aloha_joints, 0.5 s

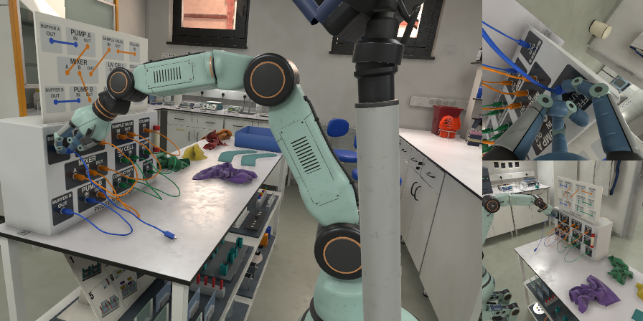R joints 1 13 78 10 33 -13, 676 16 238, 70 8 -71, 70 8 71, 19, tips 0 29 103, 12 0 141, -11 -6 141. Torso joints 145. Base. Camera 25 657 455, 26 -93 -25, -95 -29 8
[0.012, 0.233, 1.359, 0.174, 0.577, -0.235, 0.13, 0.000, 0.029, 0.103, 0.012, 0.000, 0.141, -0.011, -0.006, 0.141, 0.145, 0.000, 0.000, 0.000]

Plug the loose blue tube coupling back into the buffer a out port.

[0.013, 0.238, 1.354, 0.172, 0.577, -0.233, 0.03, 0.000, 0.028, 0.102, -0.008, -0.002, 0.131, 0.008, -0.004, 0.131, 0.145, 0.000, 0.000, 0.000]
